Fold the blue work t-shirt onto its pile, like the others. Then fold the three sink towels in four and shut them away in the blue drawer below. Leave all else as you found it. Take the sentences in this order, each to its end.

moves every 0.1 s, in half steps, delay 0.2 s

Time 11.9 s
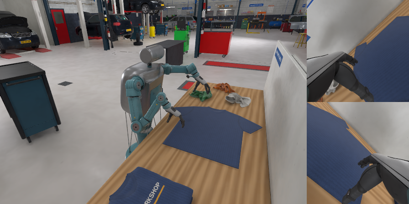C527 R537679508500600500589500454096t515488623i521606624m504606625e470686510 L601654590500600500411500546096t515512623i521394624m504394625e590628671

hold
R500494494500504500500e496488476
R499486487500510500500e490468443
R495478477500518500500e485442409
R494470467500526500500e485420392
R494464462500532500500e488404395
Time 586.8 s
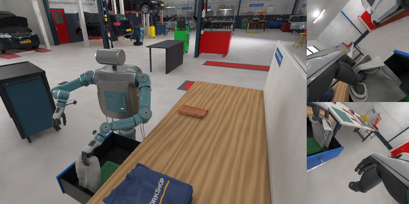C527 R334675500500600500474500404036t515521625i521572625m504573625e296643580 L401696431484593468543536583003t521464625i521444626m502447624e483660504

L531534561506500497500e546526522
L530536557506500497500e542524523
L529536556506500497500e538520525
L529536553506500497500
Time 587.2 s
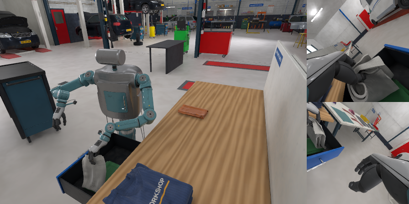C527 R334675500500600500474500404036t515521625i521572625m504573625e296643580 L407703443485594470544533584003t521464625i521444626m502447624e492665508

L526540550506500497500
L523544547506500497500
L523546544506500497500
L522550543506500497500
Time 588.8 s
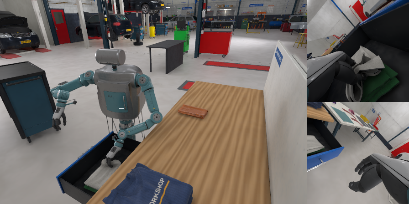C527 R334675500500600500474500404036t515521625i521572625m504573625e296643580 L421739469490598481545521587003t521464625i521445626m502448624e502678525

hold
L501500501
L504500504t498471487i499516493m502502498
L504500507t495499498i500494499m500485501
L503500506t494522500i501480500m500475501
L503498506t494527499i502474499m501478500
L503498506t496527499i501475499m502480500
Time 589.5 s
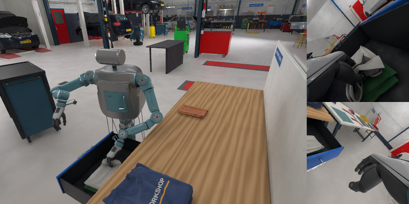C527 R334675500500600500474500404036t515521625i521572625m504573625e296643580 L421739470491598481545521587010t520465625i520440626m503440625e503678526

L503498506t498512499i500488499m501491500
L503500506t500502500i500498500
L503500506
L503500506
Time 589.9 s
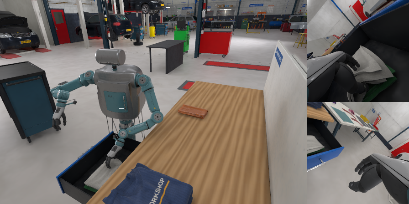C527 R334675500500600500474500404036t515521625i521572625m504573625e296643580 L422739471491598482545521587060t515491624i521415625m504418625e504678526

L503498506
L504498507t500499500
L504500507
L503500506
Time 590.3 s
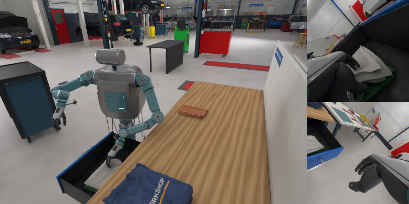C527 R334675500500600500474500404036t515521625i521572625m504573625e296643580 L422739472490598482545521587057t515489625i521418625m504418625e505678527

hold
hold
hold
L501498504504500499500
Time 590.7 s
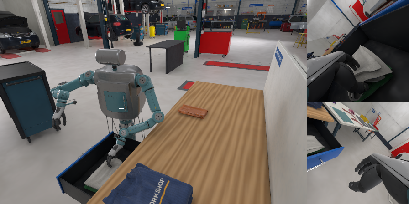C527 R334675500500600500474500404036t515521625i521572625m504573625e296643580 L423739473491598482545521587056t515489624i521418625m504418625e506678528

L505496511507500496500
L511488523510500496500
L515480530511500495500e519484490
L511466523511500495500
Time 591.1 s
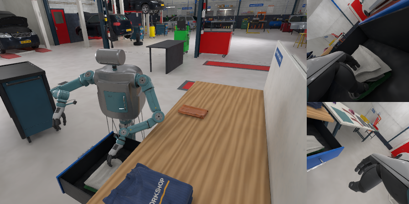C527 R334675500500600500474500404036t515521625i521572625m504573625e296643580 L424738476493599486546516588056t515489624i521418625m504418625e507677527

L504452507509500494500
L500444500507500496500
L499442499506498497500
L497442494504498499500
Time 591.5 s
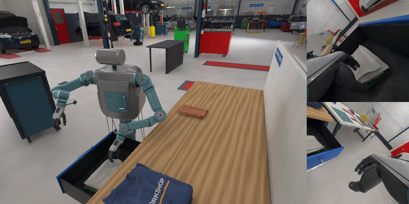C527 R334675500500600500474500404036t515521625i521572625m504573625e296643580 L426728479496600492546509588056t515489624i521418625m504418625e510673523

L497444491504498499500
L493446487504496499500
L492446486503496497500e488480470
L492446483503498497500
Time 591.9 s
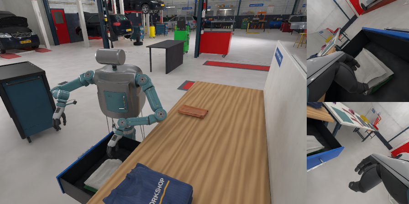C527 R334675500500600500474500404036t515521625i521572625m504573625e296643580 L425716478497600495544505589056t515489624i521418625m504418625e509670519

L492446483501498499500
L493448484503496500500
L495448486503494500500
L496446487501496499500
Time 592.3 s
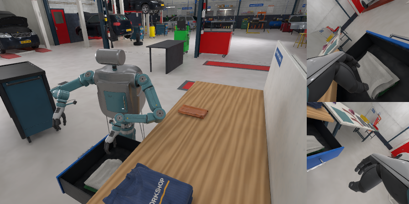C527 R334675500500600500474500404036t515521625i521572625m504573625e296643580 L424705474498600497542503591056t515489624i521418625m504418625e507666514

L497446486501496499500
L497446486501496499500
L497448486501496499500
L499452487503496500500
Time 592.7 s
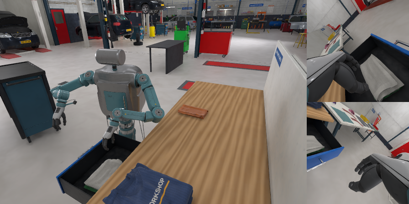C527 R334675500500600500474500404036t515521625i521572625m504573625e296643580 L423693471499600498539502592056t515489624i521418625m504418625e504662509

L499456487503496500500
L500466489501496499500
L499476493e493482487
L500488497
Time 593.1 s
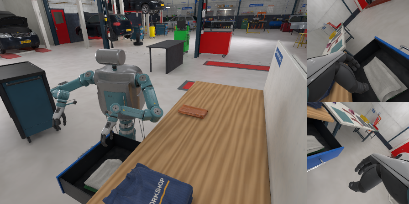C527 R334675500500600500474500404036t515521625i521572625m504573625e296643580 L423684469500600500537500593056t515489624i521418625m504418625e501658506

hold
hold
hold
B500500502
B498500507
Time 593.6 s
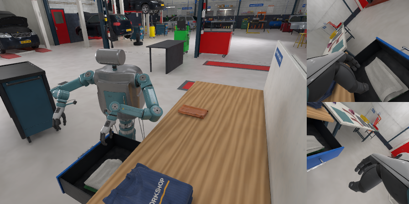C527 R334675500500600500474500404036t515521625i521572625m504573625e296643580 L423683468500600500537500593056t515489624i521418625m504418625e501657505

B495501514
B493501522
B492501530
B490502537
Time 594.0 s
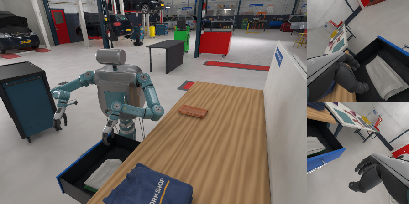C527 R339675498500600500478500403036t515521625i521572625m504573625e297643576 L429683470500600500533500595056t515489624i521418625m504418625e505657510

B487502543
B485502549
B484503555
B482503561
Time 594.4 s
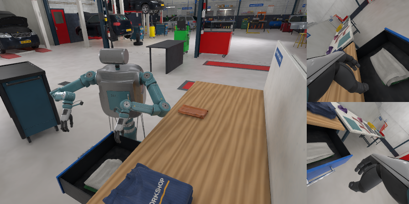C527 R356675492500600500491500400036t515521625i521572625m504573625e304643564 L449683476500600500520500598056t515489624i521418625m504418625e519657526

B481502566
B480502570
B478503573
B477503576
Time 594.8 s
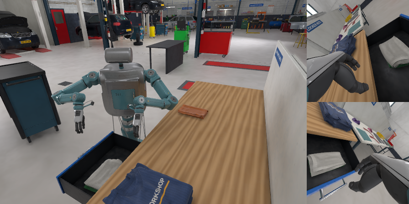C527 R382675488500600500511500401036t515521625i521572625m504573625e317643548 L477683491500600500500500600056t515489624i521418625m504418625e536657554

B477503578
B477503580
B477503580
B476502580
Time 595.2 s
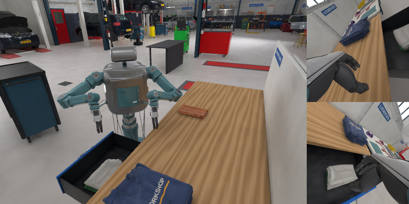C527 R415675490500600500535500406036t515521625i521572625m504573625e337643533 L505683516500600500475500597056t515489624i521418625m504418625e548657591

B476502580
B477503579
B478503577
B479503574
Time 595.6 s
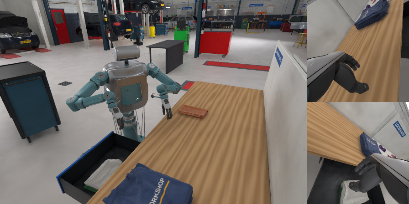C527 R446675500500600500557500418036t515521625i521572625m504573625e361643522 L528683548500600500452500588056t515489624i521418625m504418625e550657632

B479503570
B480502566
B482502562
B484502556
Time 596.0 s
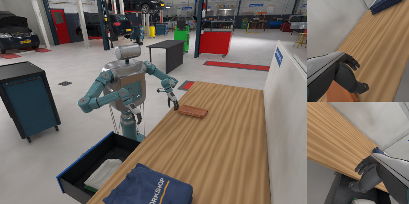C527 R472675516500600500574500432036t515521625i521572625m504573625e383643518 L540683581500600500434500575056t515489624i521418625m504418625e543657667

B486502550
B487502545
B489502538
B491502531
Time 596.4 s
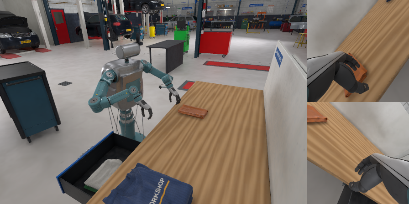C527 R488675530500600500584500445036t515521625i521572625m504573625e400643518 L545683605500600500423500563056t515489624i521418625m504418625e534657691

B493501524
B495501516
B497501509
hold
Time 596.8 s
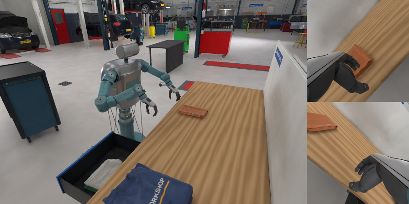C527 R494675538500600500588500452036t515521625i521572625m504573625e408643520 L546683617500600500418500557056t515489624i521418625m504418625e528657702

hold
hold
hold
hold
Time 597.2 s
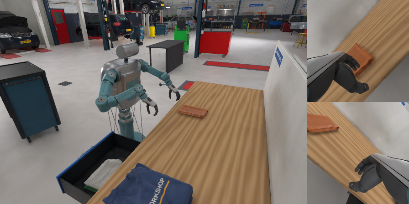C527 R495675539500600500588500452036t515521625i521572625m504573625e408643520 L546683618500600500418500557056t515489624i521418625m504418625e528657702

L514502492500498500500t500505500i500495500m500495500
L529502484499496499500t500507500i500493500m500493500
L546508475497492497500
L553514471499490496500
L553520471499490496500
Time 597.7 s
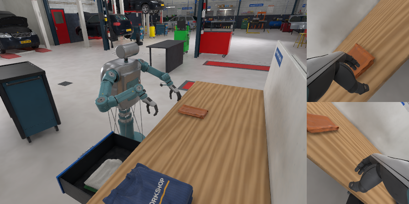C527 R495675539500600500588500452036t515521625i521572625m504573625e408643520 L550683616501600499416501555066t515493625i521413625m504413625e528657700

L547526474499490496500
L540530478497490497500
L533534482496492496500
L527540488
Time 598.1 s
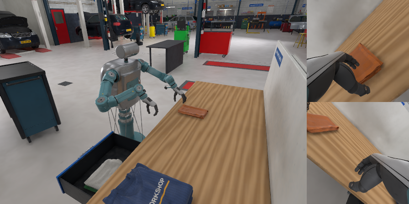C527 R495675539500600500588500452036t515521625i521572625m504573625e408643520 L561688610503600499413503549070t515495624i521411625m504411625e528657693

L520542489499500496500
L513538493
L507530496
L503516497
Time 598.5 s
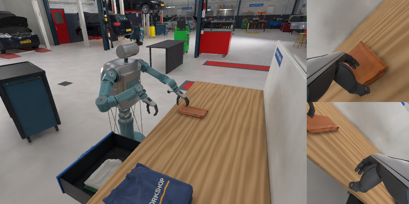C527 R495675539500600500588500452036t515521625i521572625m504573625e408643520 L566696607506600497412506546070t515495624i521411625m504411625e526660691

hold
hold
hold
hold
hold
